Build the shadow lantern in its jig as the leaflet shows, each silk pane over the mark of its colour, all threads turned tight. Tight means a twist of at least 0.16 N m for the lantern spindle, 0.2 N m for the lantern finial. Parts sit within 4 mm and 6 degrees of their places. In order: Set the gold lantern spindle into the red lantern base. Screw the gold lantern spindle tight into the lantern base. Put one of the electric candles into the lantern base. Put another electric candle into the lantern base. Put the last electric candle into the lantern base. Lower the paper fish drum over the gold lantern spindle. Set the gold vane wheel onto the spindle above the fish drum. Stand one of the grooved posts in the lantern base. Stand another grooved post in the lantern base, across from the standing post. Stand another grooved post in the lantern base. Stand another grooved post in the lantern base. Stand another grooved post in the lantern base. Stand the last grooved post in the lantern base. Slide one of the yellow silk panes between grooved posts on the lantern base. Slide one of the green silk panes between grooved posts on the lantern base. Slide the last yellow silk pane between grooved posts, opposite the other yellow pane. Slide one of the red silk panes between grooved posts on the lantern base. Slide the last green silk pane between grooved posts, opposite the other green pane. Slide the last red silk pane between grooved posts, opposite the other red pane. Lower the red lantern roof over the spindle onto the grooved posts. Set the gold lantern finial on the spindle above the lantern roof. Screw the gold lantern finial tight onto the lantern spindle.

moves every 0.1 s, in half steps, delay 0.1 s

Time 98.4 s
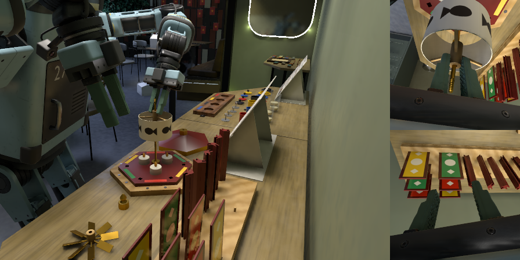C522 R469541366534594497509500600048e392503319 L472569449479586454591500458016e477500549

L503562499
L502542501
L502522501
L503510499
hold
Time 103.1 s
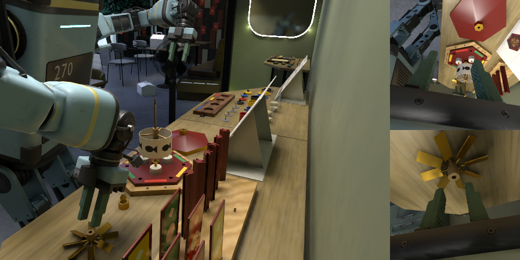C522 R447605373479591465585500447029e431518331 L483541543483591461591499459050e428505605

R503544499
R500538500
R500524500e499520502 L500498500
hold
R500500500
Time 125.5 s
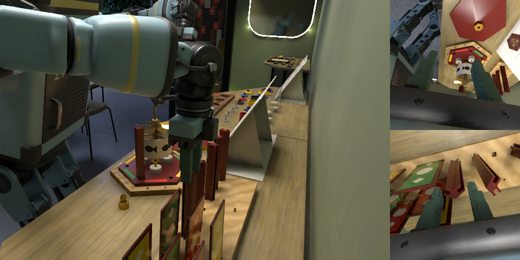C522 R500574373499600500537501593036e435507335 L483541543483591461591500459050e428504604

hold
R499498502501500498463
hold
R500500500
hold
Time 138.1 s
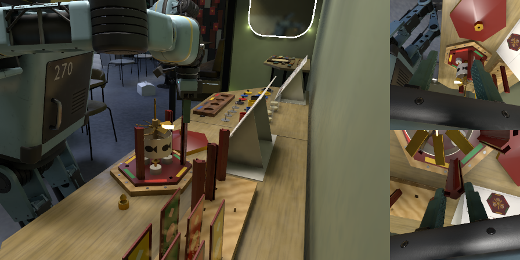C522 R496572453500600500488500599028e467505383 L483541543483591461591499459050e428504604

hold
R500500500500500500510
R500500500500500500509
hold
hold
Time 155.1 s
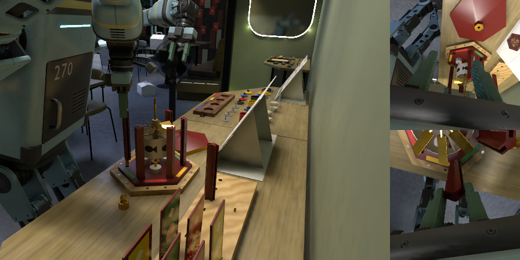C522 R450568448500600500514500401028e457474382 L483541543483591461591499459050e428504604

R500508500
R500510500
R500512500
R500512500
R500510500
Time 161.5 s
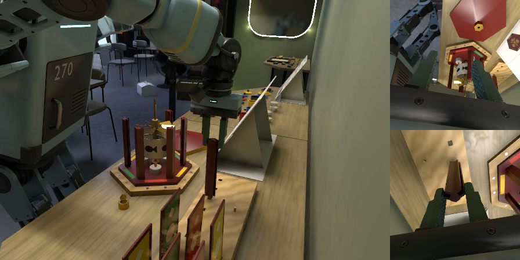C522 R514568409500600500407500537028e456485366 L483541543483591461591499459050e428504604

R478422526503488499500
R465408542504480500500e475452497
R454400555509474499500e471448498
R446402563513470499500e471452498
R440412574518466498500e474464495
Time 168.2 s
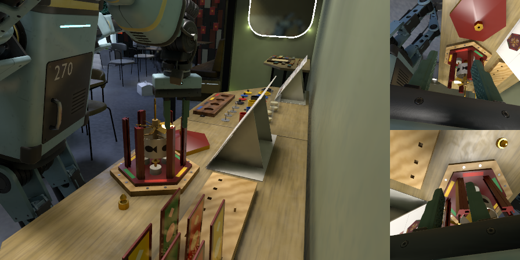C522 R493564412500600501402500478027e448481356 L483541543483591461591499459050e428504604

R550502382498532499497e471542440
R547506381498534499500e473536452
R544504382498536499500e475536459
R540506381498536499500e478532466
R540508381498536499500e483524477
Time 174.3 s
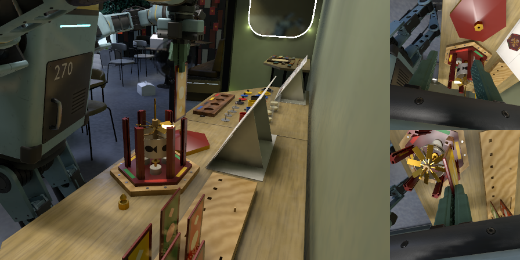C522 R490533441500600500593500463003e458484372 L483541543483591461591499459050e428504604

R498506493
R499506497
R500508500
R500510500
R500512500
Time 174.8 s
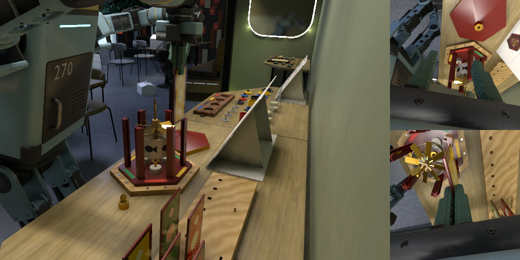C522 R490534440500600500593500462003e458484371 L483541543483591461591499459050e428504604

R500512500
R500510500
hold
hold
hold
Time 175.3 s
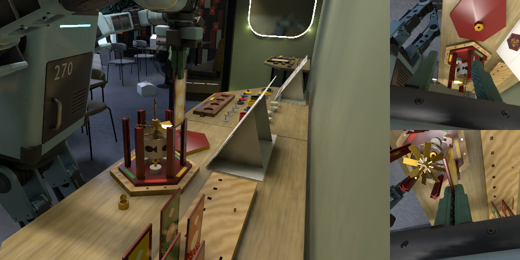C522 R490537440500600500593500462003e458486371 L483541543483591461591499459050e428504604

R500524500
R500552500e504516495
R500576500
R500586500
R498592499
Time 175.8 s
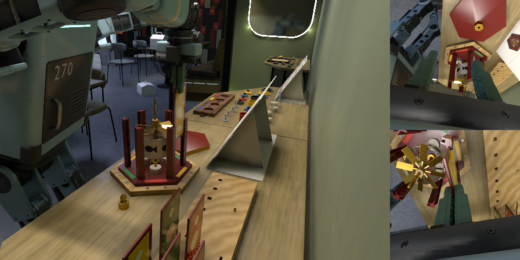C522 R490552440499600500593500462003e460492370 L483541543483591461591499459050e428504604

R500592500
R500590500e510542502
R500580500e507536503
R500556500e505526504
R500532500
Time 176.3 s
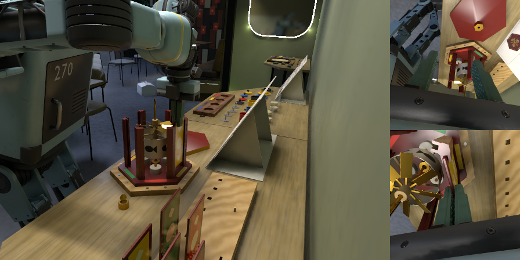C522 R490572440499600500592501462003e462502370 L483541543483591461591499459050e428504605

R498516499
hold
R500504500
hold
R500500500500500500500
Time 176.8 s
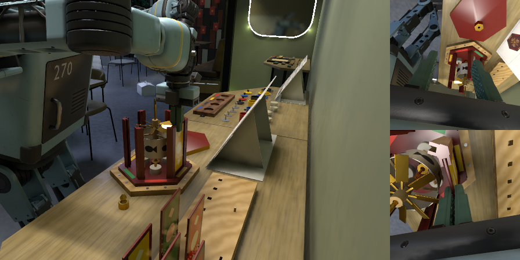C522 R490575440500600500592500462003e463503370 L483541543483591461591500459050e428504604

hold
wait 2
R502500501500500500510
R502500501500500500509
R500500500
hold
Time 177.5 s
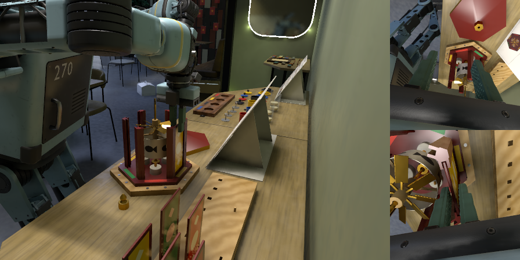C522 R490575440500600500592500462012e463504370 L483541543483591461591499459050e428504604

hold
hold
hold
R500480500
R500462500
R499458491
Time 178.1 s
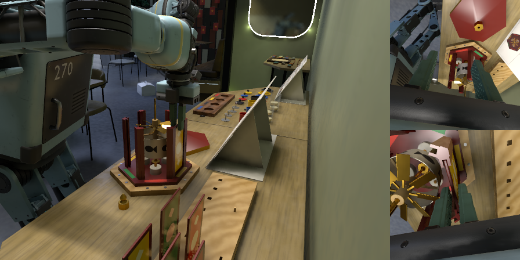C522 R490571440500600500592500462012e462502370 L483541543483591461591499459050e428504604

R498466478
R496472447
R493478416e461486432
R491484392e446490416
R491488381499500502506e437498412
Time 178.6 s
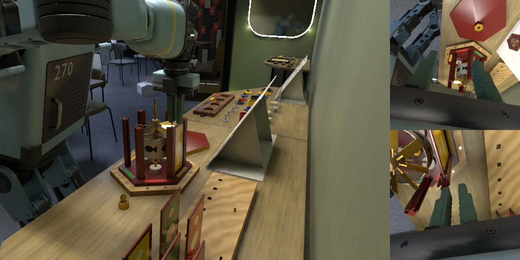C522 R489564423500600500592500462012e454498355 L483541543483591461591499459050e428504604

R492494378e433506417
R497502377500500500510e429510422
R501506377e430514431
R501508377e431516440
R501510377e433516450
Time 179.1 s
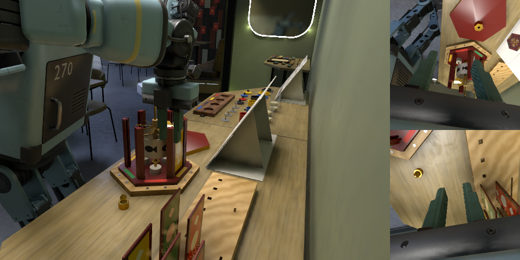C522 R488564390500600501592500462024e435501335 L483541543483591461591500459050e428504605

R506510376498498499500e435514457
R505512382
R503514390499498502500
R502510415
R502508443
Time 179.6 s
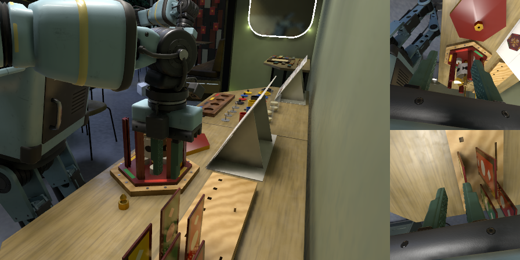C522 R489567362500600500593500463024e423505327 L483541543483591461591499459050e428504604

R502504473
hold
hold
hold
hold
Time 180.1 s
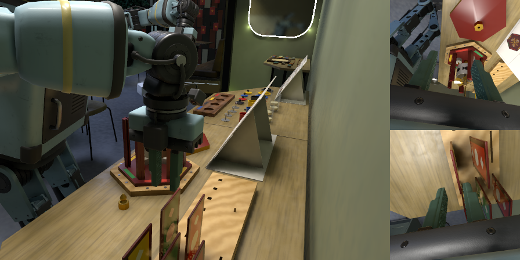C522 R490568356500600500593500463024e420506326 L483541543483591461591499459050e428504604

R505514498
R508530496500502500500
R505544498
R503548499e506508502
R499542497
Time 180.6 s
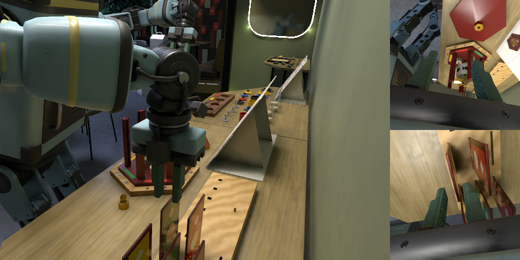C522 R491576356500600500593500462024e421508326 L483541543483591461591500459050e428504604

R498530499
R500518500
R500506500
hold
R500498500500500500476
hold
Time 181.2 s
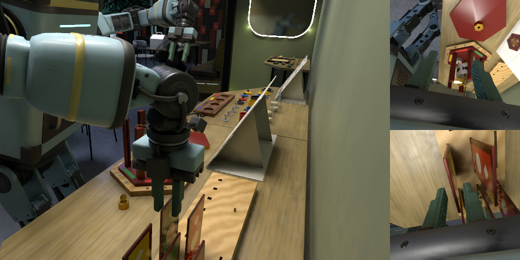C522 R491580356500600500593500462024e422509326 L483541543483591461591499459050e428504604

hold
hold
hold
hold
R502478501
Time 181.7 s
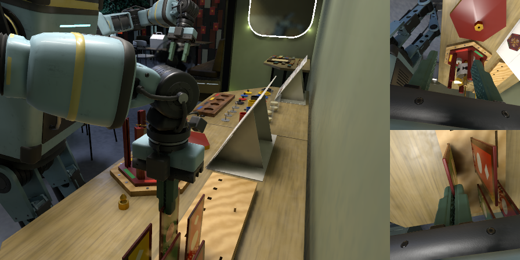C522 R491580356499600500593501462003e422509326 L483541543483591461591499459050e428504604

R502458501
R501448503
R497450507499498497500
R483454528500488500500
R472452553500476500500
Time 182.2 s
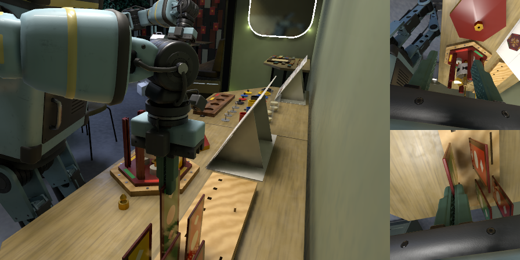C522 R490569357500600500593500464003e421506326 L483541543483591461591499459050e428504604

R461444577499466502500e499476502
R452436593499460502500e508468507
R448434598499458502500e515468512
R448434598499458502500e522466517
R452434600500458500500e531462525
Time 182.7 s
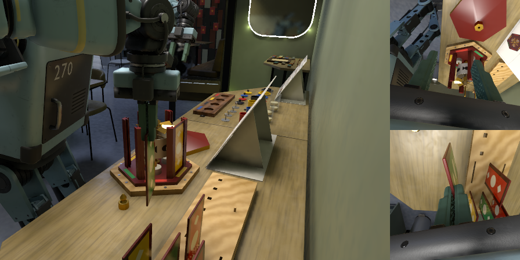C522 R477551382501600498600499501003e423498328 L483541543483591461591499459050e428504604

R455440603502458501500e541460532
R456440607501458503500e550456542
R457442610499458502500e555450553
R460450613500460500500e559448565
R465462617502462501500e564454575
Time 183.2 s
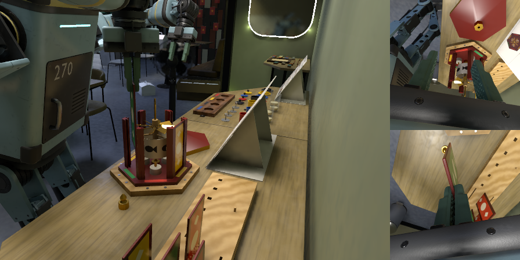C522 R466536408501600498593500536003e433488337 L483541543483591461591499459050e428504604

R470478619503464503500e567462585
R478486616503468503500e563468590
R484498590502476501500
R490504560502486501500
R495504530502494501500
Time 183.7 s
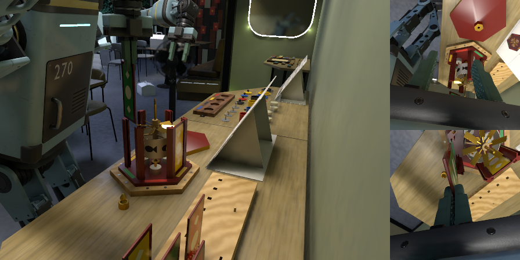C522 R458532437500600499579501561003e450478361 L483541543483591461591500459050e428504604

R499502508
hold
hold
hold
R503500497
R505502491
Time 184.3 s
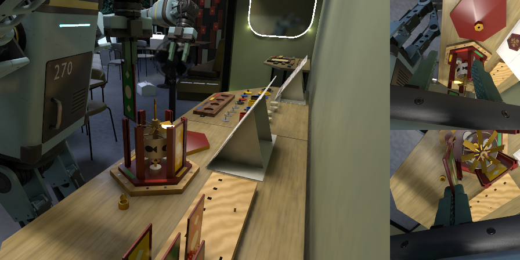C522 R458533438500600500579500562003e450479362 L483541543483591461591499459050e428504604

R506504489
R503504491
R502504494
R501506498
R500510500
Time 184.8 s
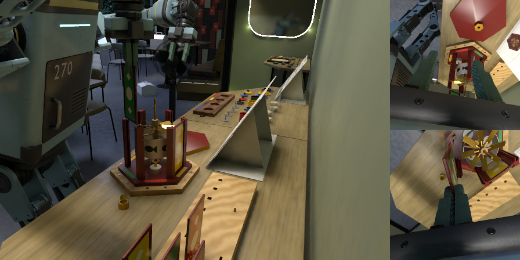C522 R459534436500600500579500562003e450480360 L483541543483591461591499459050e428504604

R500512500
R500512500
R500512500
R500508500
hold
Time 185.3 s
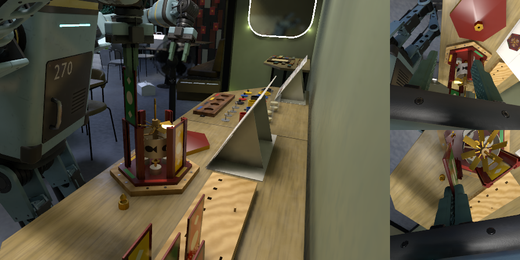C522 R460537436500600500579500562003e451481360 L483541543483591461591499459050e428504604

hold
R501524498
R501552498e509520499
R501576498e513530499
R500588500e517540500
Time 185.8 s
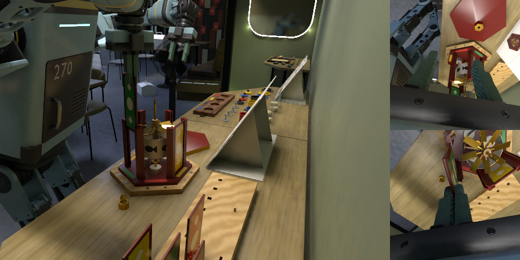C522 R460542436500600499579500561003e452484360 L483541543483591461591500459050e428504604

R500592500e519548501
R500592500e518548503
R500588500e518548504
R498580499e514544503
R498558499e509532503
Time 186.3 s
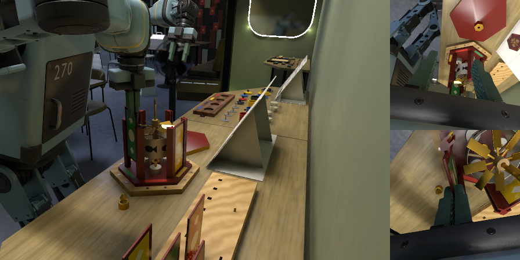C522 R460569436500600499579500561003e457498361 L483541543483591461591499459050e428504604

R500532500
R500512500
R500504500
hold
hold
R500500500500500500510
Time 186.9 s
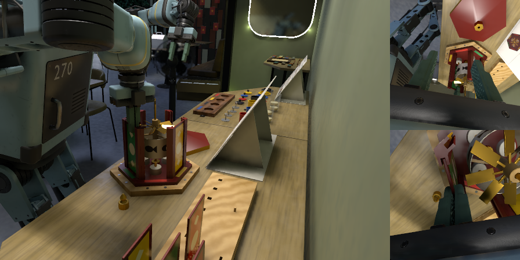C522 R460575436500600499579500561003e458501362 L483541543483591461591499459050e428504604

R500500500500500500509
hold
hold
hold
hold
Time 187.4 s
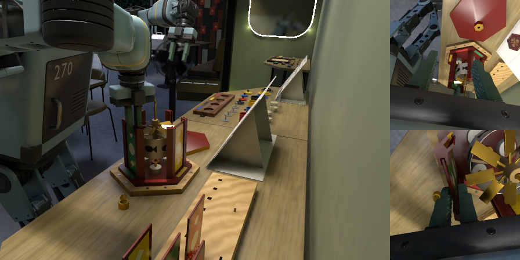C522 R460575436500600499579500561012e458501362 L483541543483591461591499459050e428504604

R500478500
R501458498
R502456488500504500500
R506466472500508500500
R511476442500516500500
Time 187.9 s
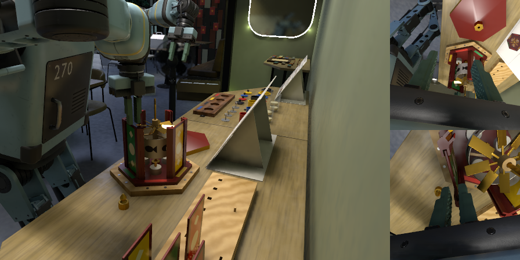C522 R460567433500600499581500559012e455496358 L483541543483591461591499459050e428504604

R516484412500526500500
R519490386500534500500e418504405
R521494375500536500500e406508407
R522498372500536500500e403514417
R523500374500536500507e406520431
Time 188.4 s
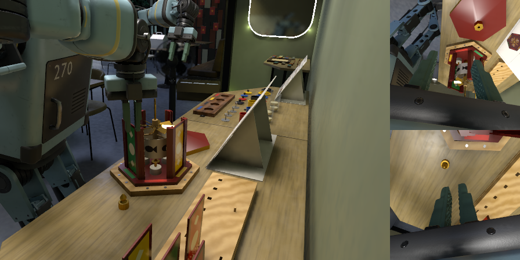C522 R465564407500600500593500536012e439497339 L483541542483591461591499459050e428504604

R525502377500536500500e410522443
R523502382498534499505
R516504406498528499500
R513504424500522500500
R517504421498522499500
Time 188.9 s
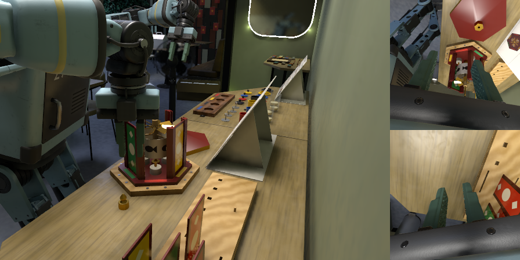C522 R471565377500600501600500507024e416503325 L483541542483591461591499459050e428504604

R519506403498526499500
R520506388500532500500
R522506378500534500500e465504491
R523508376498534499500e472504494
R523506382498532499500e482504496
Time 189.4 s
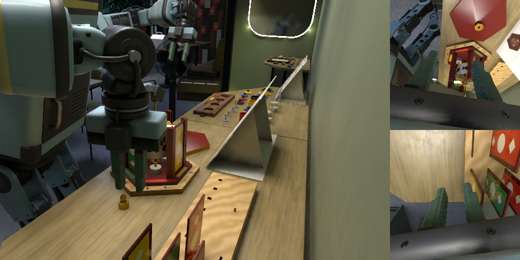C522 R477566345501600501597500476024e404507320 L483541543483591461591499459050e428504604

R515510409497526501500
R512508440498518499500
R507502470
R501502492500502500500
hold
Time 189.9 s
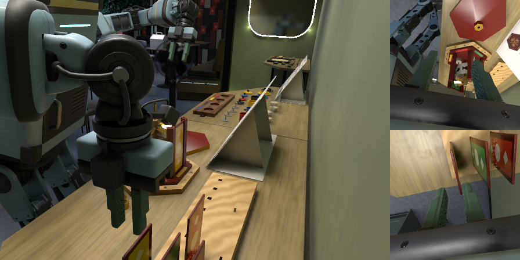C522 R479568331500600500593500463024e403508320 L483541543483591461591499459050e428504604

hold
hold
hold
R505514498500502500500
R508528495
R506542496
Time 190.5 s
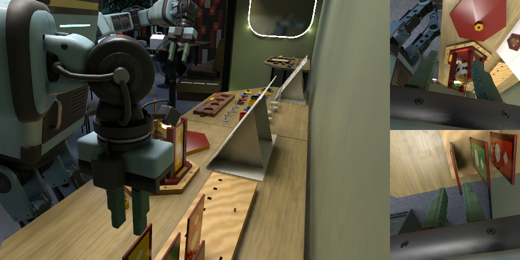C522 R480569331500600500593500463024e404508320 L483541543483591461591499459050e428504604

R503548499
R500542500
R500532500
R500518500
hold
